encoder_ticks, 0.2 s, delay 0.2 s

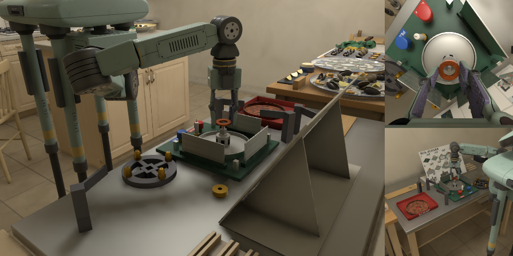R joints 54 109 -70 110 -65 101 -76, 643 44 114, 0 0 -100, 67 75 0, 43. Torso joints 553. Base. Camera 1114 -643 445, -60 70 -40, 76 64 -2
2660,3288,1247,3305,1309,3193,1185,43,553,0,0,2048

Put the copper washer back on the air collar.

2661,3279,1236,3317,1297,3182,1189,36,553,0,0,2048
